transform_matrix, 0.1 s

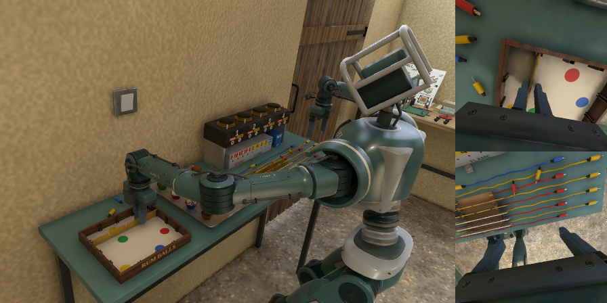R 357 -302 177, 0 -1 -100, 0 -100 1, 110. L 510 505 30, 0 0 -100, -100 0 0, 14. Base. Camera -226 1010 731, 56 -69 -45, -74 -67 10
right matrix: 1.000 0.001 -0.004 0.357 0.001 -1.000 -0.007 -0.302 -0.004 0.007 -1.000 0.177; gripper: 0.110
left matrix: -0.004 -1.000 0.003 0.510 -1.000 0.004 0.002 0.505 -0.002 -0.003 -1.000 0.030; gripper: 0.014
base: 0.000 0.000 0.000

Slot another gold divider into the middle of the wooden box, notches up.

left matrix: -0.005 -1.000 0.003 0.510 -1.000 0.005 -0.001 0.505 0.000 -0.003 -1.000 0.031
